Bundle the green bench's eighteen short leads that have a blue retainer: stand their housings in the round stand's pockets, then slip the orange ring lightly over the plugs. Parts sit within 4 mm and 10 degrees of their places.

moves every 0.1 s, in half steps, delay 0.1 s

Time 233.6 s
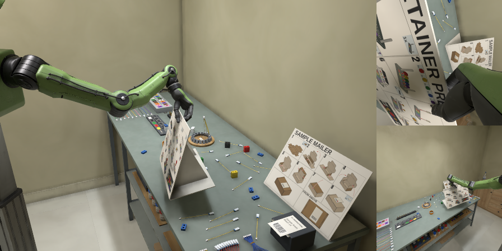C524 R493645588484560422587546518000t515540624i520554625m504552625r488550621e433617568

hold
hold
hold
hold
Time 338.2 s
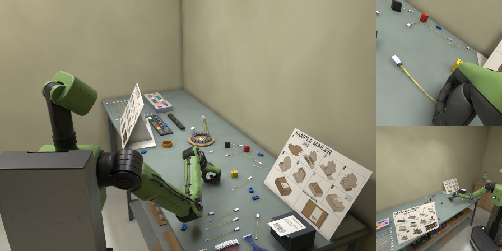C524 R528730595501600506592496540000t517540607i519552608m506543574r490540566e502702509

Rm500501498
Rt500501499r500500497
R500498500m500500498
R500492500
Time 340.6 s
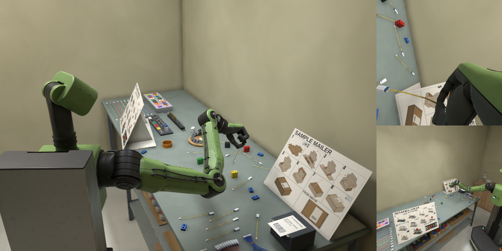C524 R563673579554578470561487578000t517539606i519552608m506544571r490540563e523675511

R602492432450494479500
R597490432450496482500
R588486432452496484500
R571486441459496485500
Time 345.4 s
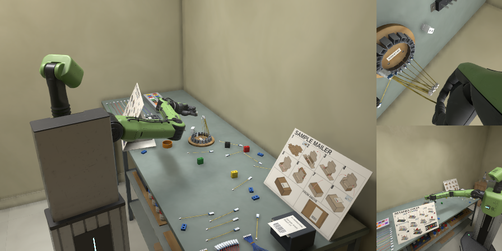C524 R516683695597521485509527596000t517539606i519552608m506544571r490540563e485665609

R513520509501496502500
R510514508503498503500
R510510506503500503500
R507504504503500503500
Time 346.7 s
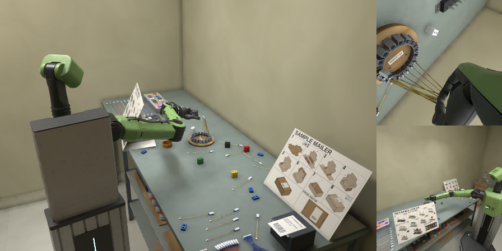C524 R520689697597522489505525597000t517539606i519552608m506544571r490540563e485666608

hold
hold
hold
R502500499
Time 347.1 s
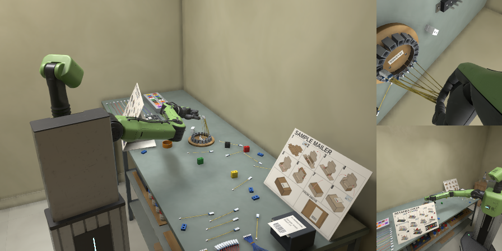C524 R520689697597522489505525597000t517539606i519552608m506544571r490540563e485666608

hold
R502502499
R501504498
R501506498
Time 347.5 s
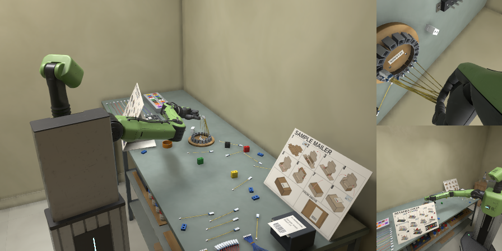C524 R520689697597522489505525597000t517539606i519552608m506544571r490540563e485666608

R499508498501502502500
R499508498
R499510504503500505500
R498510509504500507500
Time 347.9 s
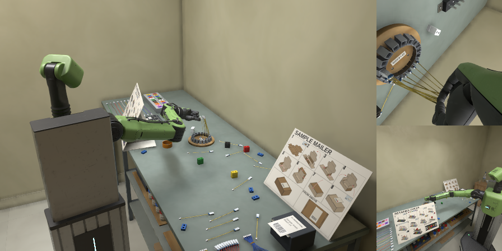C524 R520691697597523489505525597000t517539606i519552608m506544571r490540563e485666608

R499512511502500508500
R498512509502500506500
R497508503501500504500
R494502502
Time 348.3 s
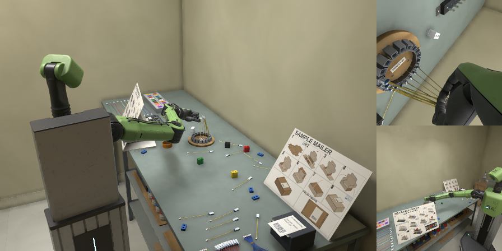C524 R520694699595528489504523597000t517539606i519552608m506544571r490540563e483668609

R492502500499500502500
hold
hold
hold
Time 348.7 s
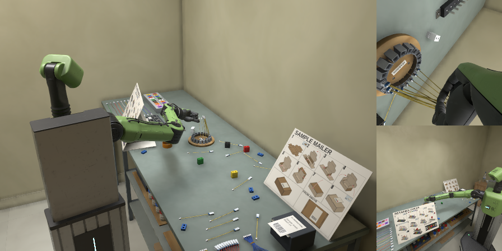C524 R519694699595530489504524597000t517539606i519552608m506544571r490540563e483669609

hold
R498498501
Ri500499500
Rt500501500i500499500
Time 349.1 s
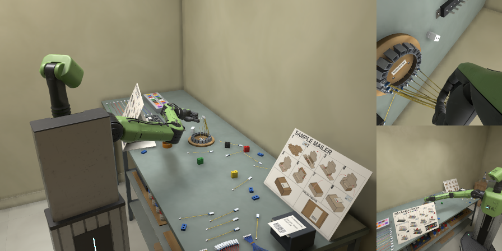C524 R519694699595530489504524597000t517539606i519552608m506544571r490540563e483669609

Rt500498500i500502500
Rt500497500i500503500
Rt500495500i499505500
Rt500490501i498512500m500500502r500500502
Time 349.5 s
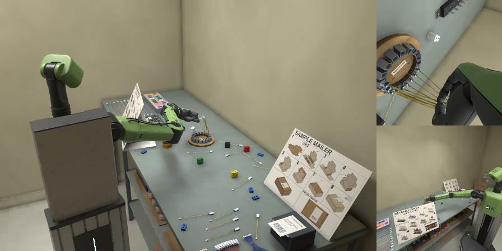C524 R519694699595530489504524597000t517537606i519553608m506544571r490540563e483669609

Rt500493502
Rt500495501m500500502r500500503
Rm500500502
Rt500499499
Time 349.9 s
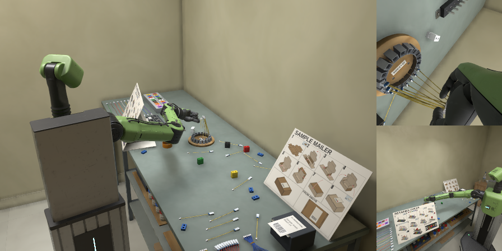C524 R519694699595530489504524597010t517529607i518565608m506543573r490540566e483669609

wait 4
R494500500
R484500500501498502500
R477500498
R477498492500500500500
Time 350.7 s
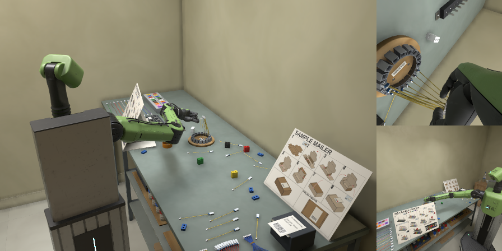C524 R517694699595530489503524597011t517529606i517565608m506543574r490540566e482670609

R483496484498504499500
R491492475495510497500
R499486467495514495500
R506476461494518491500
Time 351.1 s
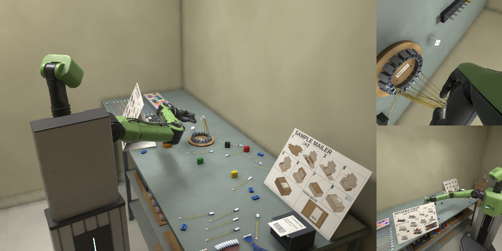C524 R514694696595529486506525596011t517529606i517565608m506543574r490540566e483670609

R512466460494520491500
R513460463494520491500
R509466473496514493500
R503482487
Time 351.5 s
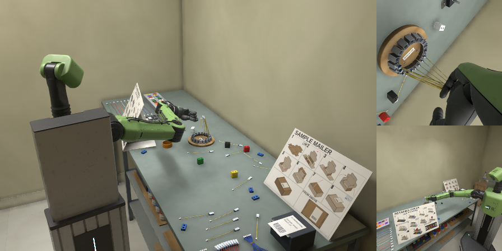C524 R516687687593523472521529593011t517529606i517565608m506543574r490540566e485666608

R501494496500502500500
hold
hold
hold
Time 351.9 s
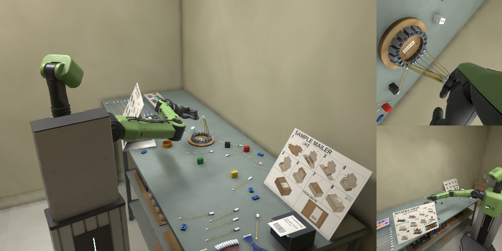C524 R516685686593521469524529593011t517529606i517565608m506543574r490540566e485665609

hold
R500492500e500492500
R500480500e500480500
R499464498e500466500
R499454498e500456500
R499444498e501450502
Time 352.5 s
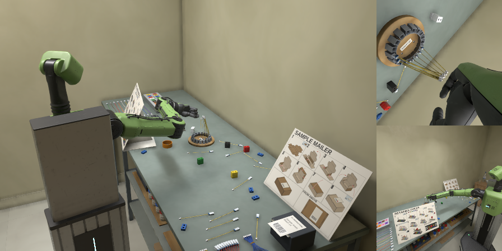C524 R516681686593521469524529593011t517529606i517565608m506543574r490540566e485661609

R500442500e501450502
R500446500e501452502
R499452498e500454500
R499454498e500456500
